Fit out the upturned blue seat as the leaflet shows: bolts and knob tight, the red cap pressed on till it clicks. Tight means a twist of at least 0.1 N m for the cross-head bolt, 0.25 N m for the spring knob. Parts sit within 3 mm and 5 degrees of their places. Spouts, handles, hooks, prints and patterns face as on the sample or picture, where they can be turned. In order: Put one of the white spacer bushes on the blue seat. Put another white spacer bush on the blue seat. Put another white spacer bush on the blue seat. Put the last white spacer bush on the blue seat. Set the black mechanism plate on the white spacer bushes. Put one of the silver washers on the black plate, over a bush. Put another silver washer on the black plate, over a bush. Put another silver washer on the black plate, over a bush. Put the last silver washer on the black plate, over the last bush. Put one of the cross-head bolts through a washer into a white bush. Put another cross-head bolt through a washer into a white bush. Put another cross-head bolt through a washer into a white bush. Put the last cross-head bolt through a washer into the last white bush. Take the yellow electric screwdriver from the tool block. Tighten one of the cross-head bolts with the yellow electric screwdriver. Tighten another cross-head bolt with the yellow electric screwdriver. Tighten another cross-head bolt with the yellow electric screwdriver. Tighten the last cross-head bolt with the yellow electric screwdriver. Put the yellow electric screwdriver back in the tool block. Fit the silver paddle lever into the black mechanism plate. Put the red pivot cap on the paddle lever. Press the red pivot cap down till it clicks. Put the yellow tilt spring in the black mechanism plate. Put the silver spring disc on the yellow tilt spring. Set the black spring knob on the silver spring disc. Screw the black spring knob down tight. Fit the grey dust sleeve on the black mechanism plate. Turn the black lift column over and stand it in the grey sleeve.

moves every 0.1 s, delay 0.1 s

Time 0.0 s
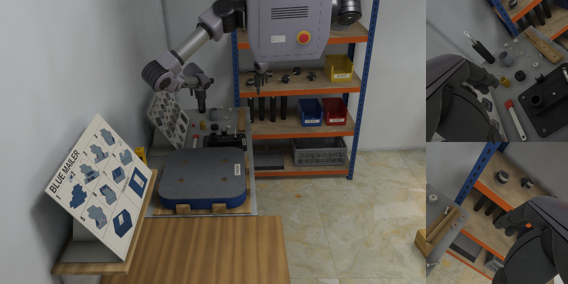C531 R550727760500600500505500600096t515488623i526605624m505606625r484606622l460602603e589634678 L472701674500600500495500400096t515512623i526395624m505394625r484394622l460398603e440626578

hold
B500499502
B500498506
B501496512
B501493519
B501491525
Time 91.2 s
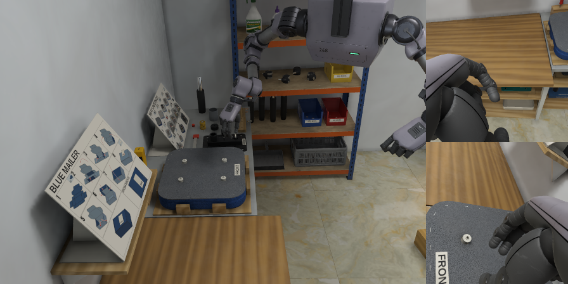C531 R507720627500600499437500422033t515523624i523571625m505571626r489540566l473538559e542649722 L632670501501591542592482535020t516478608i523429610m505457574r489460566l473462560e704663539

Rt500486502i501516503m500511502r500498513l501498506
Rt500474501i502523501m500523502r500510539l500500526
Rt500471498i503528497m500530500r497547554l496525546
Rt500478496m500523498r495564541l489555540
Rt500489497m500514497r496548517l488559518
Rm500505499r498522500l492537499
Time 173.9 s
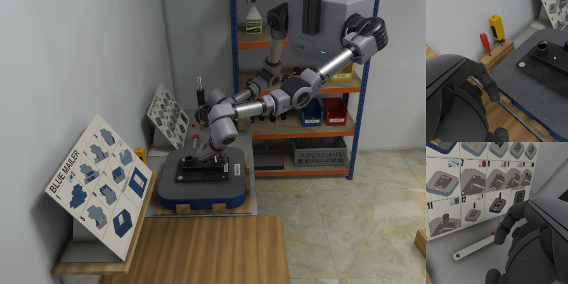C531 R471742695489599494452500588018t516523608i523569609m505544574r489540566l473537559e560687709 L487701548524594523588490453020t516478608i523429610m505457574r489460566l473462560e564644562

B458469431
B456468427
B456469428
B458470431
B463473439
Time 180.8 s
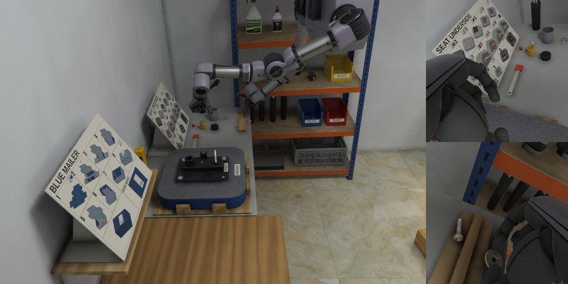C531 R536782803484599501522503598009t515528609i522560609m505544565r488541559l473539553e603689761 L478701646531594512561490422020t516478608i523429610m505457574r489460566l473462560e555644631

R497464498500497499500
R496457497500495499500
R495454496501494499500
R495452496501493498500
R494451496500493498500
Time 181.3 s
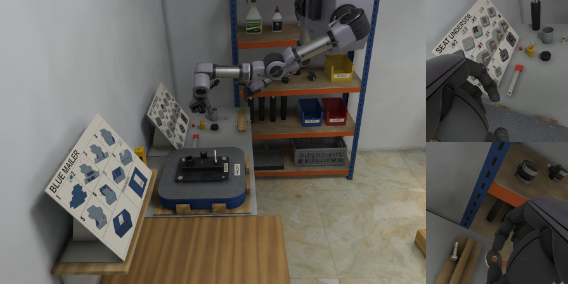C531 R534761801485599501515501599009t515528609i522560609m505545564r488542557l472539552e614686769 L478701646531594512561490422020t516478608i523429610m505457574r489460566l473462560e555644631

R494451496500494498500
R494453496500494498500
R494452495500494498500
R494452496500494499500
R495454496501494499500
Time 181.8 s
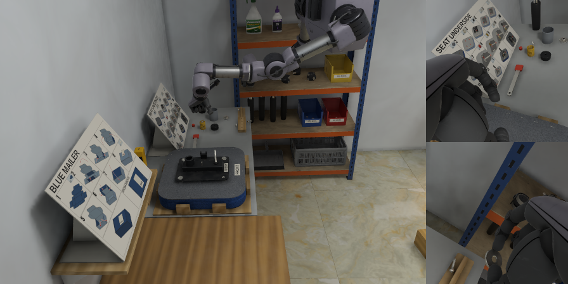C531 R532737799488599499504501600009t515528609i522560609m505545564r488542557l472539552e618679781 L478701646531594512561490422020t516478608i523429610m505457574r489460566l473462560e555644631

R495458496501493498500
R494464495500493498500
R493478495500493498500
R494492495500493498500
R497499496500496499500
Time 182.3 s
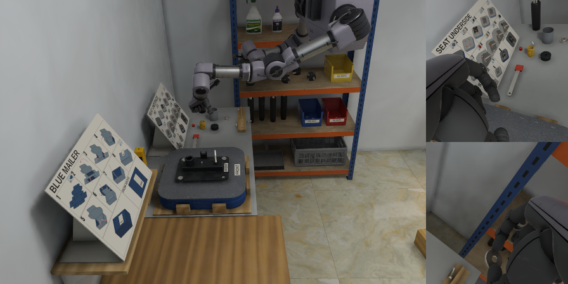C531 R528717797491600499490500600009t515528609i522560609m505545564r488542557l472539552e615671793 L478701646531594512561490422020t516478608i523429610m505457574r489460566l473462560e555644631

R499500499
hold
hold
B500501501
B502504506
B505510516
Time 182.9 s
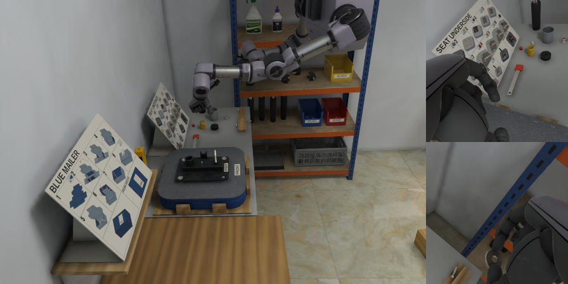C531 R528717796492600499488500599009t515528609i522560609m505545564r488542557l472539552e615671792 L479701645531594512562490422020t516478608i523429610m505457574r489460566l473462560e555645631

B507518528
B510527539
B512533549
B514539557
B516544566
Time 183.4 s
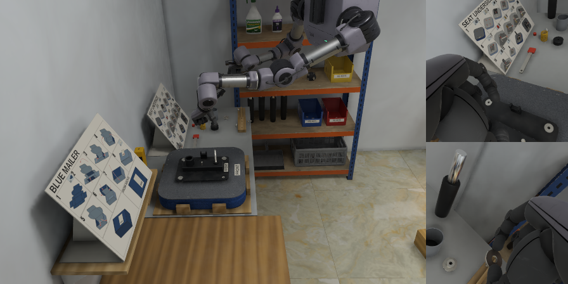C531 R512717767492600498474500597009t515528609i522560609m505545564r488542557l472539552e601671778 L483701612529594516572490431020t516478608i523429610m505457574r489460566l473462560e560645611

B517548571
B517551576
B517553579
R501501500 B518553579
B518553579
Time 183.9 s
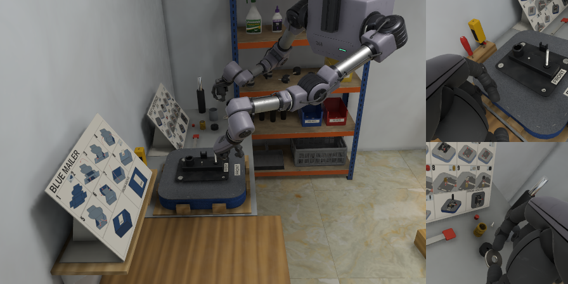C531 R493717710493600496452500588009t515528609i522560609m505545564r488542557l472539552e575672739 L504701552524595522586490451020t516478608i523429610m505457574r489460566l473462560e580645567

B517551576
B516547571
B515544566
B513538557
B512532549
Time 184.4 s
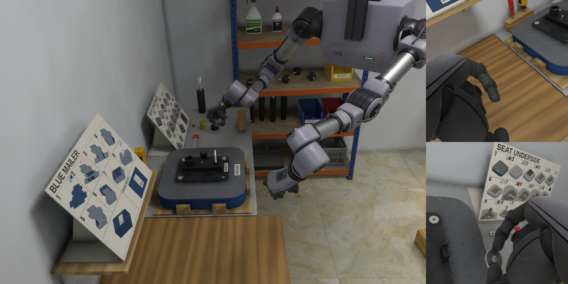C531 R490717639494600494428500570009t515528609i522560609m505545564r488542557l472539552e561672694 L546701491516594528597490478020t516478608i523429610m505457574r489460566l473462560e612645530

B510525539
B507518527
B504510515
hold
hold
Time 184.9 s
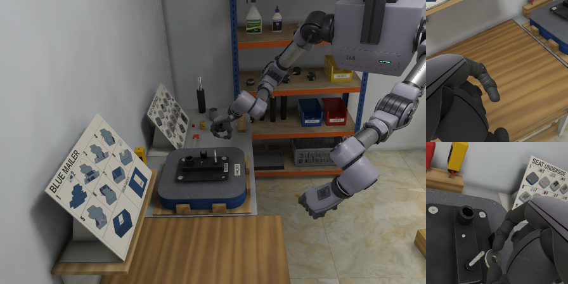C531 R495717613495600493421500561009t515528609i522560609m505545564r488542557l472539552e558672672 L567701472513594530599490489020t516478608i523429610m505457574r489460566l473462560e631645516

hold
hold
hold
hold
R501501498501496500500
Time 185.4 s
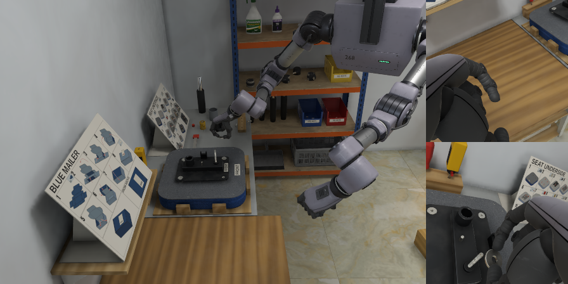C531 R494717613495600493421500561009t515528609i522560609m505545564r488542557l472539552e558671673 L566701472513594530599490488020t516478608i523429610m505457574r489460566l473462560e630644516

R501505495502493499500
R501519492502491499500
R500533489502490499500
R500544488502489499500
R499547488502489499500
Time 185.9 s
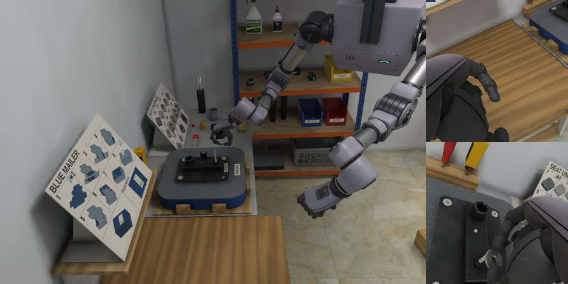C531 R494727610498600496413500549009t515528609i522560609m505545564r488542557l472539552e564677668 L566701472513594530599490488020t516478608i523429610m505457574r489460566l473462560e630645516

R499547488502489499500
R500545488502490499500
R500539490501492500500
R500531493501494500500
R500523497500496500500
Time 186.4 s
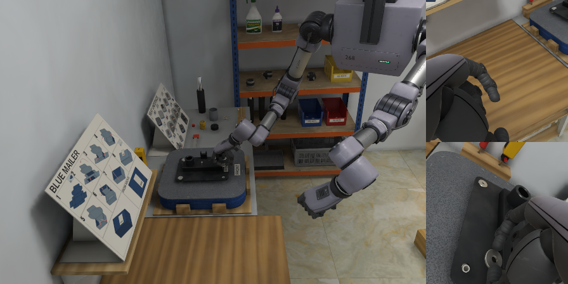C531 R494748604500600500406500534009t515528609i522560609m505545564r488542557l472539552e573686655 L566701472513594530599490488020t516478608i523429610m505457574r489460566l473462560e630645516

R500515499
R500508500
Rt501505497i500496499
hold
hold
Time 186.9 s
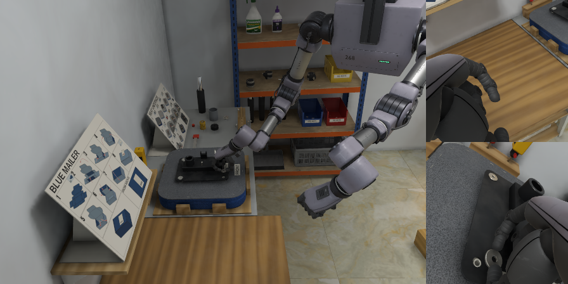C531 R494756604500600500405500531009t515529608i522561610m505545564r488542557l472539552e574687652 L566701472513594530599490488020t516478608i523429610m505457574r489460566l473462560e630645516

hold
hold
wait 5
R499500501
hold
Rt501504499i500494497
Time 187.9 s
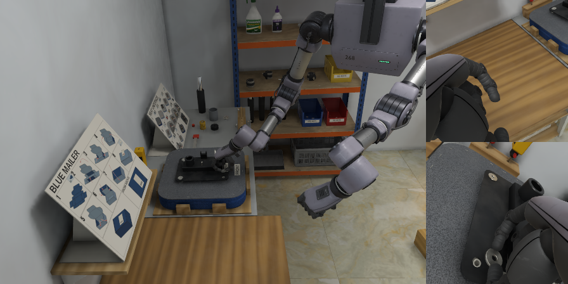C531 R494756604500600500405500531009t516529607i522561610m505545564r488542557l472539552e574687652 L566701472513594530599490488020t516478608i523429610m505457574r489460566l473462560e630645516

hold
hold
R500504499
R500509497
R500513495
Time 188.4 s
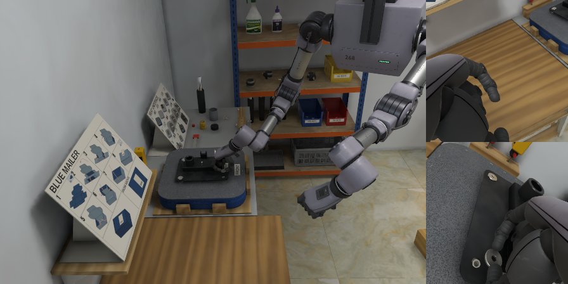C531 R493756604500600500405500531009t516529608i522561610m505545564r488542557l472539552e574687652 L566701472513594530599490488020t516478608i523429610m505457574r489460566l473462560e630645516

R500515494
R500512497
R500506499
hold
R500501500
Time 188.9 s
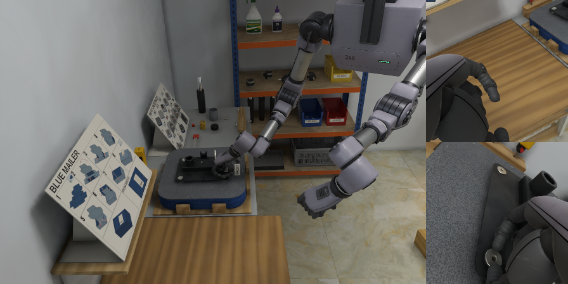C531 R493762602500600500405500531009t516529608i522561610m505545564r488542557l472539552e575688647 L566701472513594530599490488020t516478608i523429610m505457574r489460566l473462560e630645516

hold
hold
Rt500503499i500496498
Rt500501500i500499500
Rt500499500i500501500
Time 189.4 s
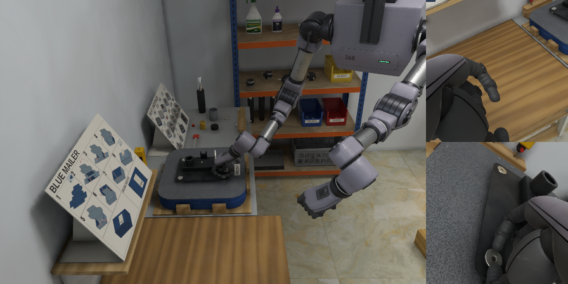C531 R493763602500600500405500531009t516529608i522560610m505545564r488542557l472539552e575688647 L566701472513594530599490488020t516478608i523429610m505457574r489460566l473462560e630645516

hold
Rt500499500i500502500
Rt500498500
Rt500496500i500504500
Rt500493501i501510500m500499503r500499503l500499502
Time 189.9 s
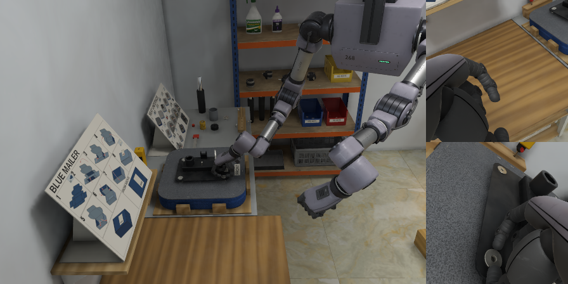C531 R493763602500600500405500531011t516527608i522562610m505545564r488542557l472539552e575688647 L566701472513594530599490488020t516478608i523429610m505457574r489460566l473462560e630645516

Rt500496500m500499505r500499505l500499504
Rt500499500i501505499m500500506r500499505l500499505
Ri500502500m500500506r500499505l500499505
Ri500499500r500499504
R500499500m500499503
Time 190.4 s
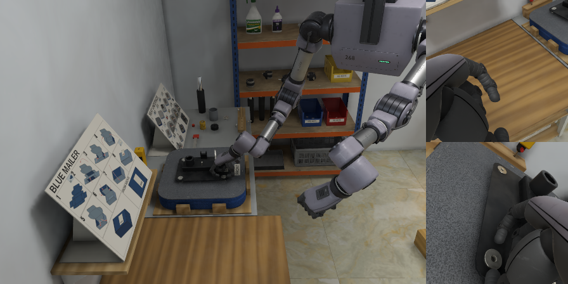C531 R493763602500600500405500531020t516523608i523571610m505544572r489540563l473538558e575688647 L566701472513594530599490488020t516478608i523429610m505457574r489460566l473462560e630645516

R500495500r500500502l500500501
R500490500m500500501
R502483498
R504477495
R507471488500498499500
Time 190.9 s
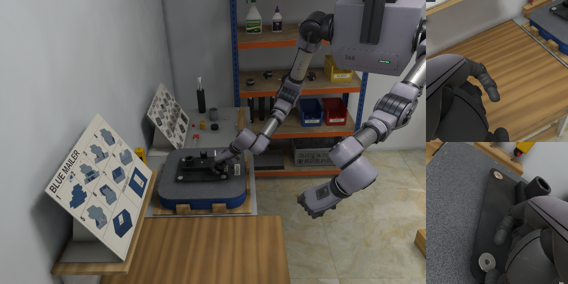C531 R494757601500600500405500531019t516523608i523570610m505543574r489540566l473538559e575688649 L566701472513594530599490488020t516478608i523429610m505457574r489460566l473462560e630644516

R508468484501495499500
R503464486500490498500
R497462490500486497500
R492460493500485497500
R492461492500485497500
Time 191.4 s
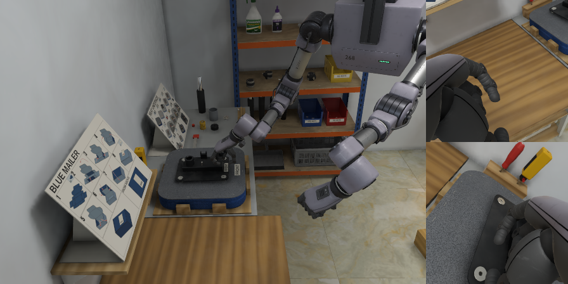C531 R495738595503600500401503515019t516523608i523570610m505544574r489540566l473538559e573686653 L566701472513594530599490488020t516478608i523429610m505457574r489460566l473462560e630644516

R493467492500485497500
R495477493500487497500
R496487495500490498500
R496495496500493499500
R498500498499496500500
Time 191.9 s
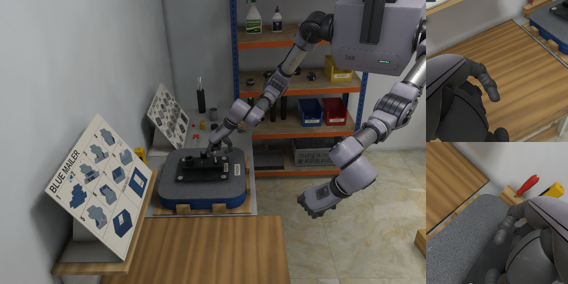C531 R492725591507600501401507492019t516523608i523570610m505544574r489540566l473538559e562680660 L566701472513594530599490488020t516478608i523429610m505457574r489460566l473462560e630645516

R499500499
R500500500500500500500
hold
B500499499
B500495494
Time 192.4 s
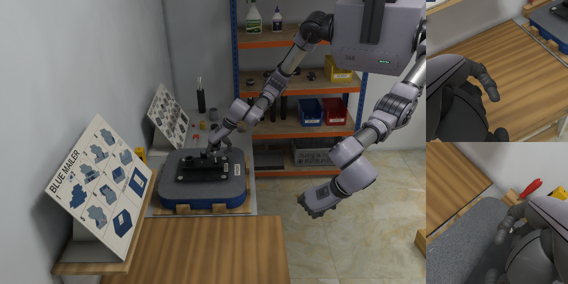C531 R492725591507600501401507489019t516523608i523570610m505544574r489540566l473538559e561679661 L566701472513594530599490488020t516478608i523429610m505457574r489460566l473462560e630645516

B500486485
B500476474
B499466463
B498457453
B498449443
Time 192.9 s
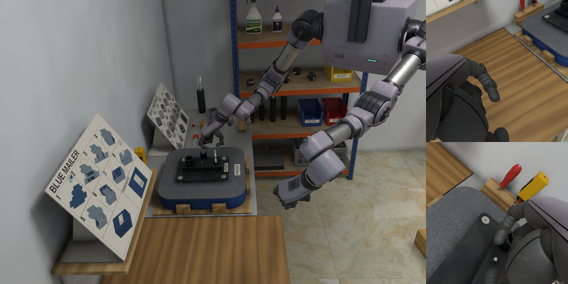C531 R482725611507600500400507498019t516523608i523570610m505544574r489540566l473538559e557679672 L545701486516594529597490480020t516478608i523429610m505457574r489460566l473462560e616644523

B498443436
B497438432
B496435428
B496432425
B496431423
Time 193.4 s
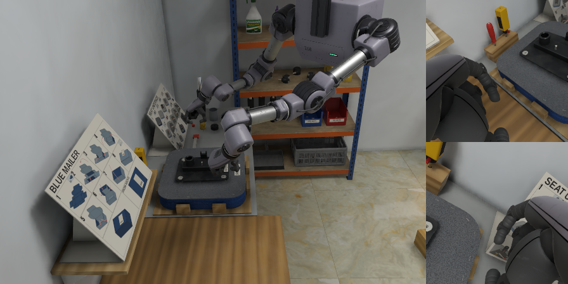C531 R463725673507600498403507524019t516523608i523570610m505544574r489540566l473538559e551679711 L493701536523594524589489456020t516478608i523429610m505457574r489460566l473462560e573644552

R500500501 B496433425
B496435427
B497436429
B497443437
B498449442
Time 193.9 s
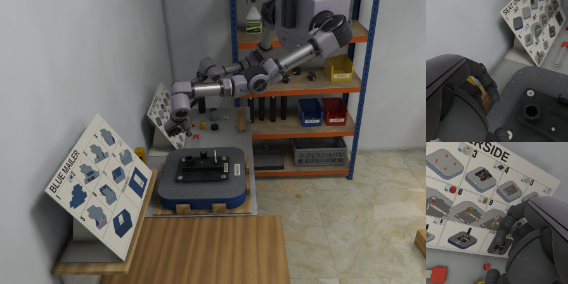C531 R460725744506600497413507549019t516523608i523570610m505544574r489540566l473538559e556679757 L452701604529594517574490433020t516478608i523429610m505457574r489460566l473462560e533644598

B498456450
B499464460
B500473471
B500484482
B500494492
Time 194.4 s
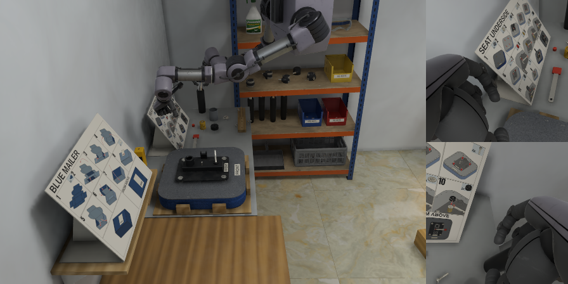C531 R468725783506600496422507562019t516523608i523570610m505544574r489540566l473538559e565679783 L438701646531594512563490423020t516478608i523429610m505457574r489460566l473462560e515644631

hold
hold
hold
hold
R501501500500497500500t500501500i500498500
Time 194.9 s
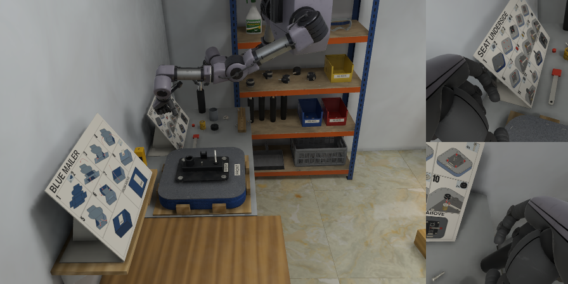C531 R468725784506600496422507562019t516523608i523570610m505544574r489540566l473538559e566679785 L438701647531594512562490422020t516478608i523429610m505457574r489460566l473462560e514644633

R502504499500493501500t500504500i500495500
R500517499500491501500
R498532499500491501500
R495543498501491502500t500502500
R494546499501491502500
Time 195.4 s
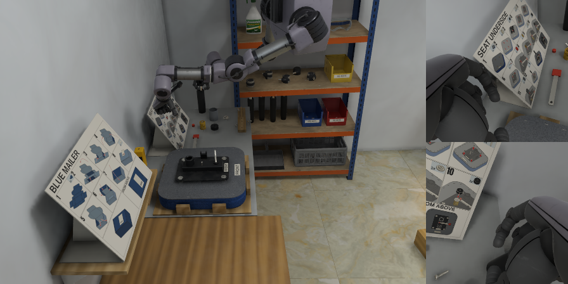C531 R468735783505600497414506551013t516527608i523565610m505544574r489540566l473538559e568680784 L438701647531594512562490422020t516478608i523429610m505457574r489460566l473462560e514645633

R494547499501492502500t500498500i500499500
R494548500501492503500t500500499i500497499m500500499r500500499l500500499
R494546499501492503500t499500500i500499500m500500501r500500501l500500501
R495545499501492502500t500501500i500499500m500500501r500501500l500500501
R495538499501493502500t500501501i500501501r500500501
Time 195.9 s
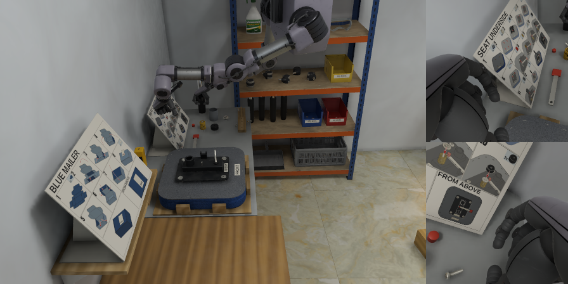C531 R464760783502600499407502537011t515527608i522563609m505543574r489540566l473538560e565686772 L438701647531594512562490422020t516478608i523429610m505457574r489460566l473462560e514645633

R496530499500495502500i500501500
R497521500500496501500m500500499l500500499
R498514500
R499507500500499501500
hold
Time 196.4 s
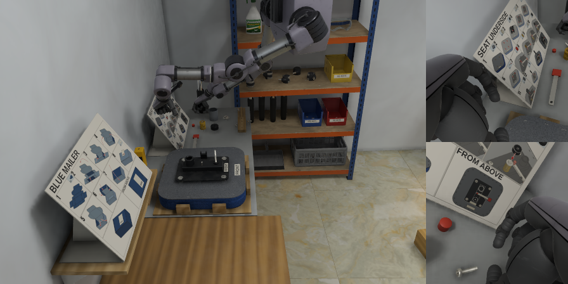C531 R463772783500600500405500530011t516528609i522564609m505544574r489540567l473538559e558688766 L438701647531594512562490422020t516478608i523429610m505457574r489460566l473462560e514645633

hold
hold
hold
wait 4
R500506498t500502499i500499499r500500499
R500513496t501504498i500496498m500500498r500500497l500500498
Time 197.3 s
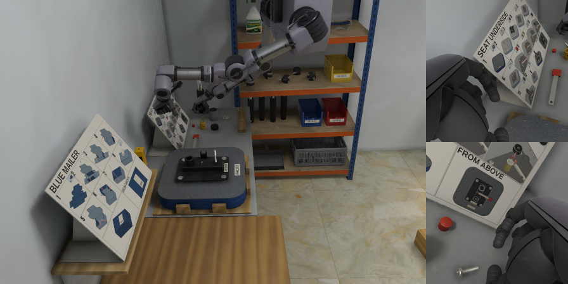C531 R463773783500600500405500530011t516528609i522564609m505544574r489540567l473538559e558688765 L438701647531594512562490422020t516478608i523429610m505457574r489460566l473462560e514644633

R501519495501500499500t500501500i500499500m500500501r500500499l500500501
R501522495t500502500i500498500m500500499r500500499l500500499
R501522496t499499501i500502502m500500501r500500501l500500501
R500519498r500500501
R501513499
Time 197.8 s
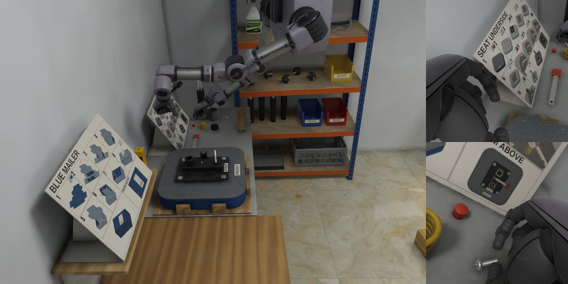C531 R463783781500600500405500530007t516531608i522562609m505544573r489540565l473538559e551688760 L438701647531594512562490422020t516478608i523429610m505457574r489460566l473462560e514645633

R500508500t500499500
hold
R500501500
Ri500501500
hold
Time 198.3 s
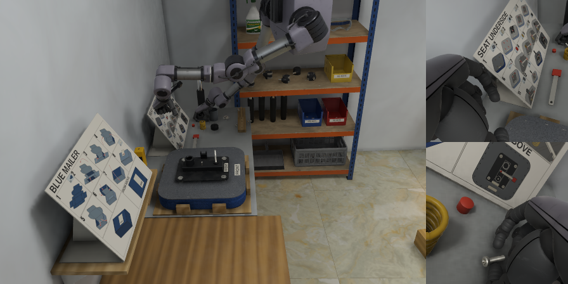C531 R463787781500600501405500530009t515530608i522563609m505544574r489540566l473538559e547688758 L438701647531594512562490422020t516478608i523429610m505457574r489460566l473462560e514645633

Rt500502500i500498500
Rt500505500i499495500
hold
R501501500i499495500
Rt500502500i499496500
Ri500496500
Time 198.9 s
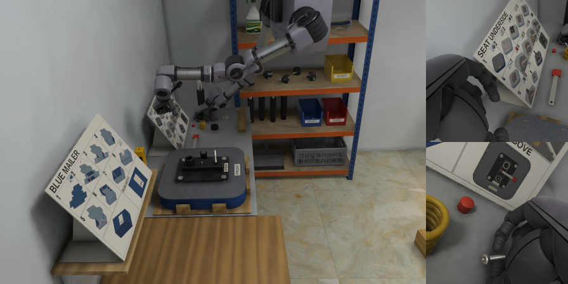C531 R463787781500600501405500530001t515534608i522557609m505544574r489540566l473538559e547688758 L438701647531594512562490422020t516478608i523429610m505457574r489460566l473462560e514644633

Rt500502500i500496500
R500501500t500503501i500496501
Rt500503501i500496501
Rt500504500i500497500
Rt500501499i500499499
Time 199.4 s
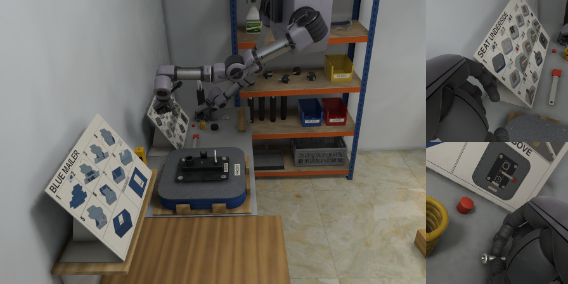C531 R463786781500600500405500530000t515537608i521552610m505544574r489540566l473538559e547688757 L438701647531594512562490422020t516478608i523429610m505457574r489460566l473462560e514644633

Rt501503498i500497497m500500498r500500498l500500498
R501501500t501505497i500495496m500500497r500500497
R501500500m500500497l500500497
Rm500500497r500500497
Rm500500497r500500497l500500498
